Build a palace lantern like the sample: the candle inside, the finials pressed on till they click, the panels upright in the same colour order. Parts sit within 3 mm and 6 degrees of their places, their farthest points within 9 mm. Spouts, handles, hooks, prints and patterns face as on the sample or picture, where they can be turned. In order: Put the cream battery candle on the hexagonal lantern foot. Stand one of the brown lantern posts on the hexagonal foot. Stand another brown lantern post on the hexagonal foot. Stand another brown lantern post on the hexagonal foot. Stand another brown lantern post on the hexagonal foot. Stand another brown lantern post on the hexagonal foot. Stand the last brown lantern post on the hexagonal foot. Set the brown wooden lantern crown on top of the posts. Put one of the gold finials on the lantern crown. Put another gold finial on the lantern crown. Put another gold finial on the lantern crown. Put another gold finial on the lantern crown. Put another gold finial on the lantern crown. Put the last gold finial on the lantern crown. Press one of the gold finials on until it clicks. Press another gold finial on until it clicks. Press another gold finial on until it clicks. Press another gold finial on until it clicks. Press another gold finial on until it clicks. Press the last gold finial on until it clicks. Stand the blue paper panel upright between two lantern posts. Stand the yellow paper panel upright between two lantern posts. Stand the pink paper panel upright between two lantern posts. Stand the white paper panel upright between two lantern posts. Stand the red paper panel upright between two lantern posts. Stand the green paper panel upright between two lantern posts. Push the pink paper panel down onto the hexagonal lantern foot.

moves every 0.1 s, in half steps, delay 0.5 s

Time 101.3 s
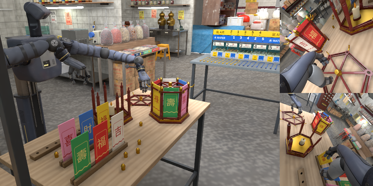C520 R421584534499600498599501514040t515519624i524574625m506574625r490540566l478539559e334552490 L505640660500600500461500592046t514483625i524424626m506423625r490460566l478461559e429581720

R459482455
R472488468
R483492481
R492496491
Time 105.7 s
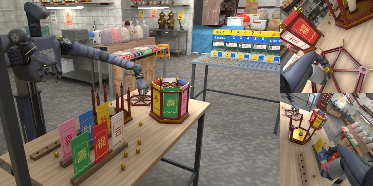C520 R397573509499600500599501514040t515519624i524574625m506574625r490540566l478539559e302555491 L502653659500600500462500592015t515469624i524439625m506439625r490460563l479461557e428587718

L500390500
L495392493r499499498l500499499
L488394484l500499499e511460497
L480402467e510462494
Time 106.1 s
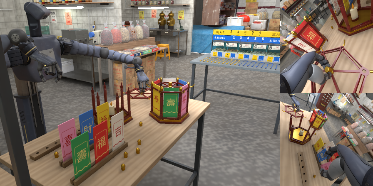C520 R397573509499600500599501514040t515519624i524574625m506574625r490540566l478539559e302555491 L502637659501600500462501592015t515469624i524439625m506440625r491460560l479461554e428580722

L468416447
L458438429m500505498r500498499l500499500
L450458418
L446472411
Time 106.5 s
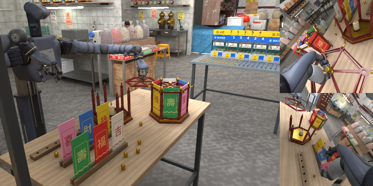C520 R397573509499600500599501514040t515519624i524574625m506574625r490540566l478539559e302555491 L502616659501600500462501592014t515469624i524439626m505440624r491459558l479460552e429572724

L445482408
L445488408e520492465
L445488408e523490456
L443486407e525492450
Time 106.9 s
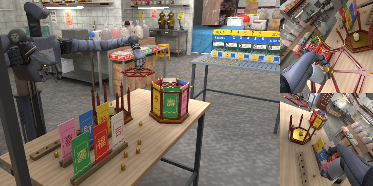C520 R397573509500600500599501514040t515519624i524574625m506574625r490540566l478539559e302555491 L496595648501600500462500592014t515469624i524439626m505440624r490458556l479459551e431566722

L442488409499500502500e525492445
L444486410e524490438
L445486408e523490432
L443486407e522484427
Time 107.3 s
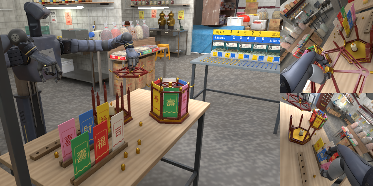C520 R397573509499600500599501514040t515519624i524574625m506574625r490540566l478539559e302555491 L484591628501600500462500592014t515469624i524439626m505440625r490457556l478458551e435564715

L444488410
L450498415
L456522428t503484495i498511496
L470540452
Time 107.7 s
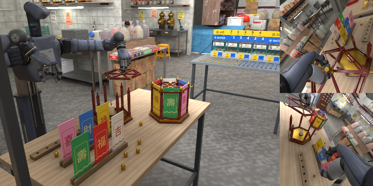C520 R397573509499600500599501514040t515519624i524574625m506574625r490540566l478539559e302555491 L473589610500600500461500592014t515469624i524439626m505440625r490457556l478458551e441563703

L487544479
L498536496
L501522503
L501510503
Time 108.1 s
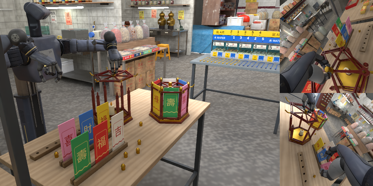C520 R397573509500600500599500514040t515519624i524574625m506574625r490540566l478539559e302556491 L460586587500600500462500592014t515469624i524439626m505440625r490457556l478458551e445560687

hold
hold
hold
hold
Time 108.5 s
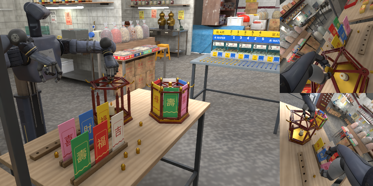C520 R397573509499600500599501514040t515519624i524574625m506574625r490540566l478539559e302556491 L456595580500600500462500592014t515469624i524440625m505440624r490457556l478458551e445564681

hold
L500502500498498499500
L500506500498496499500
L499508502497496501500
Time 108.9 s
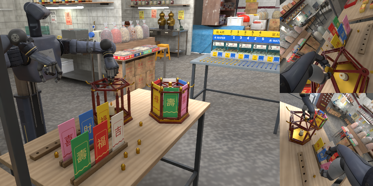C520 R397573509499600500599501514040t515519624i524574625m506574625r490540566l478539559e302556491 L456596581500600500462500592014t515469624i524440625m505440624r490457556l478458551e445565682

L501506503497496501500
L501506503497496501500
L501508503497496501500
L500510500
L500512500
L500512500
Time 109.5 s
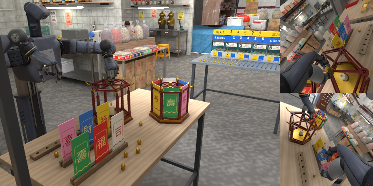C520 R397573509499600500599501514040t515519624i524574625m506574625r490540566l478539559e302556491 L456597581500600498460502591014t515469624i524440625m505440624r490457556l478458551e445566683

L500510500
Li498512496m501504499
hold
hold
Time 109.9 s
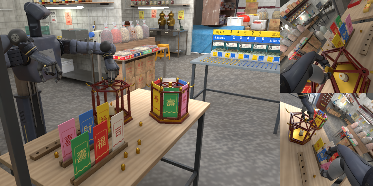C520 R397573509500600500599501514040t515519624i524574625m506574625r490540566l478539559e302556491 L456599581500600497457503590014t515469624i524440625m505440624r490457556l478458551e445567684

L499506502
L499512502
L500516500
L500516500e500498504
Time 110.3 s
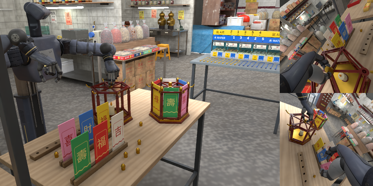C520 R397573509499600500599501514040t515519624i524574625m506574625r490540566l478539559e302556491 L456601581500600497457503590014t515469624i524440625m506440625r490457556l478458551e444569684

L500512500e500498504
L500504500
L499504502
hold
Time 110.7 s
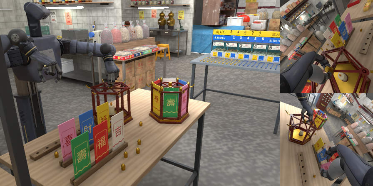C520 R397573509500600500599501514040t515519624i524574625m506574625r490540566l478539559e302556491 L456603581500600497457503590014t515469624i524440626m507440625r490457556l478458551e444569684

L501502503500500500500
hold
L500502500
L500500500
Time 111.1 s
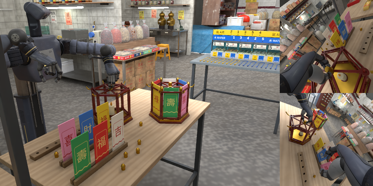C520 R397573509500600500599500514040t515519624i524574625m506574625r490540566l478539559e302555491 L456605581500600496457503590014t515469624i524440626m507440625r490457556l478458551e444569684

L500498500
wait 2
R501516494500494500500 Lt501492498i499506498m500502499
R502536485500486500500 L500496500t501500500i500501500m500501500
R503560474500478500500 Lt500502500i500498500m500498500
R506578466501472498500 Lt500502500i500497500m500497500
R507590460501468498500 Lt500503500i500496500m500496500
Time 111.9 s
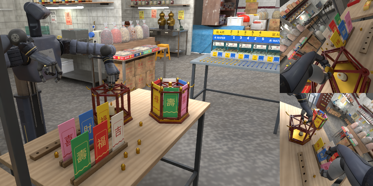C520 R397573509499600500599501514040t515519624i524574625m506574625r490540566l478539559e302555491 L456605581500600496457503590014t515469624i524440626m507440625r490457556l478458551e444570685

R506596457500464500500 Lt500507500i500491500m500491500r500501502l500501501
R507600460500462500500 Lt500510500i499489500m500489500r500503503l500500503
R508600458498464499500e528508491 L502496501t500507500m500491500r500502506l500501503
R508598458498464499500e538510490 L500484500r500501504l501502506
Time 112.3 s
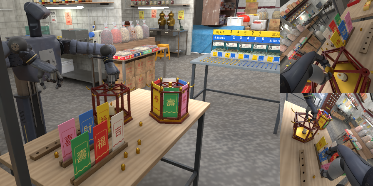C520 R398583505500600500596501527040t515519624i524574625m506574625r490540566l478539559e300557491 L456605581500600496457503590018t515471624i524438626m507439625r490457556l478458551e444569684

R508596458498464499500e544512491 L499466502
R507598460498464499500 L499442509r500500502
R506598462498466499500 L501424522500498500500r500500502l500500502
R504596470500472500500 L502434552500496500500r500500502l500500502
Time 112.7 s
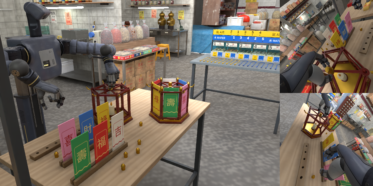C520 R399602497499600501587500548040t515519624i524574625m506574625r490540566l478539559e302559490 L456605581500600496457503590032t515477624i524430626m507431625r490458557l478459552e444569684

R504586481500482500500 L504452581502494501500r500500502
R501568494498492499500 L506468601502492501500r500500502
R500546500 L508476606502492501500r500500502
R500528500 L506480605502494501500e468490590
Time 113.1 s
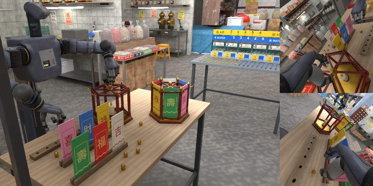C520 R401626486500600500569500572040t515519624i524574625m506574625r490540566l478539559e312562489 L456595582500600496457503590040t515481624i523425626m507426625r490459562l479461558e445566685

R500514500 L504482604503494499500e461488591
R500506500 L505482602503492499500e456492588
L507480603502492501500e450494582
L506480605502492501500e445494579
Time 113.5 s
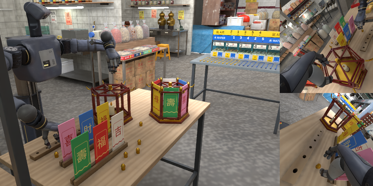C520 R402644483500600500560500580040t515519624i524574625m506574625r490540566l478539559e322569489 L458585600500600497452503588040t515481624i523425626m507426625r490460565l478461560e442561698

L506482605502492501500e441494574
L507482603502494501500e438494568
L506480601502494501500
L507480596502492501500
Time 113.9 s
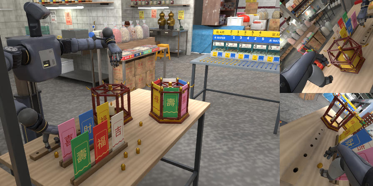C520 R402647483500600500561500580040t515519624i524574625m506574625r490540566l478539559e323571489 L459581623501600498448502585040t515481624i523425626m507426625r490459566l478461560e434559718

L505484586502492501500
L505488568
L503492546503498499500
L502496524503498499500
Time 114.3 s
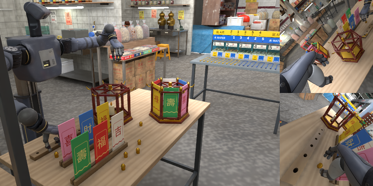C520 R402647483500600500561500580040t515519624i524574625m506574625r490540566l478539559e323571489 L460577646501600499443502582040t515481624i523425626m507426625r490459566l478461560e420558735

L502498513502498501500
hold
hold
hold
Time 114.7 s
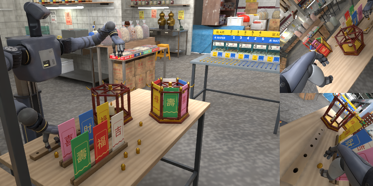C520 R402647483500600500561500580040t515519624i524574625m506574625r490540566l478539559e323571489 L461574662500600499440501580040t515481624i523425626m507426625r490459566l478461560e408557745

R499518497t500505500i500495500m500495500
R500536493500498500500
R499542495i500495500e517512503 L500500500
R499538497i500499500m500499500
R500526500t500506499i499497499m500497499r500501498l501501498
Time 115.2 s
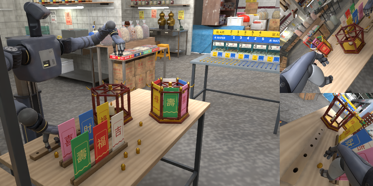C520 R402647483500600500561500580040t515519624i524574625m506574625r490540566l478539559e323571489 L461573666500600500439500579040t515481624i523425626m507426625r490459566l478461560e406557746

R499514502t499500500i500499500m500499500r500501500l501500500
R500504500t500504499i500497499m500497499r500500499l501500499
Rt500498501i500501501m500501501r500500501l500500501
Rl500500501
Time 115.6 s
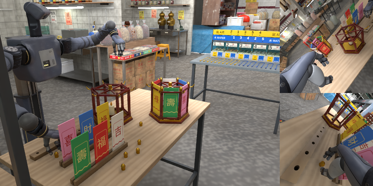C520 R402653482500600500560500580031t516523624i524570625m506570625r490540566l478539559e325573490 L461573666500600500439500579040t515481624i523425626m507426625r490459566l478461560e406557746

hold
Rt500504500i500495500m500496500
Rt500506500i500493500m500494500
hold
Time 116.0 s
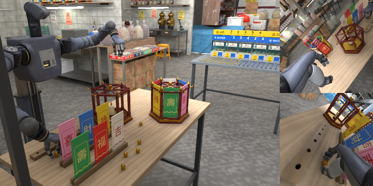C520 R402657482500600500560500580026t515527624i524567625m506567625r490540565l479539559e327574490 L461573666500600500439500579040t515481624i523425626m507426625r490459566l478461560e406557746

Rt500505500i500494500m500494500
Rt500504500i500493500m500494500
Rt500505500i500493500m500494500
Rt500500499i500498499
Rt500506498i500497498m500498498
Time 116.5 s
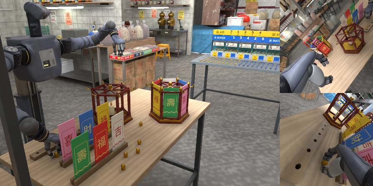C520 R402657482500600500560500580022t515528624i523565626m506565626r490541566l479539560e327575490 L461573666500600500439500579040t515481624i523425626m507426625r490459566l478461560e406557746

Rt501511497i499496498m500497498r500500498l500500498
Rt501514496i499494498m499496497r500500497l501500497
R500498500
R500482500m499494498r500500497l501501497
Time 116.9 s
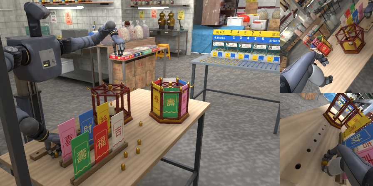C520 R402657482500600500560500580012t515531625i524558626m507559626r490541566l479539560e327574490 L461573666500600500439500579040t515481624i523425626m507426625r490459566l478461560e406557746

R501462503i498493498m500494498r500500497
R504438514l500500498
R507424532500498500500r499500497l500500498
R514428556500496500500
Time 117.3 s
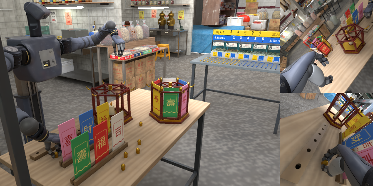C520 R402657482500600500560500580011t516533624i524558626m506559625r490541564l479539558e327574490 L461573666500600500439500579040t515481624i523425626m507426625r490459566l478461560e406557746

R522438578500494500500r500501497l500501498e488474497
R525444588500494500500e499474497
R526448591502494501500
R524450590502492501500r499501498l500501499
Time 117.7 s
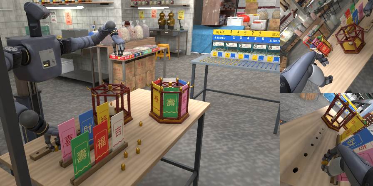C520 R403647484500600500560500580010t516533624i524558626m506559626r491540561l479540555e324571489 L461573666500600500439500579040t515481624i523425626m507426625r490459566l478461560e406557746

R524448590500492500500
R524448590500494500500
R526448591500494500500t500511497r500502499l500501499
R524448590502492501500
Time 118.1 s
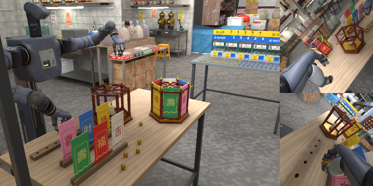C520 R407633501500600499556500583010t516533624i523558626m506558626r490541558l479540552e321565489 L461573666500600500439500579040t515481624i523425626m507426625r490459566l478461560e406557746

R524448590503492499500e546482504
R524448590501494498500e550476506
R524448590500494500500
R524448590502494501500
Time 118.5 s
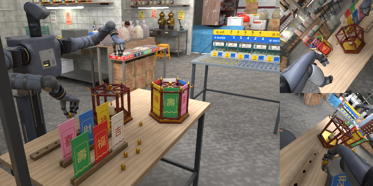C520 R412623519500600499552501585010t516533624i523558626m506558626r490542556l478541552e325563488 L461573666500600500439500579040t515481624i523425626m507426625r490459566l478461560e406557746

R526448591502492501500
R526448591500492500500e569474521
R524448590500494500500e567468525
R524448590501494498500e566468529
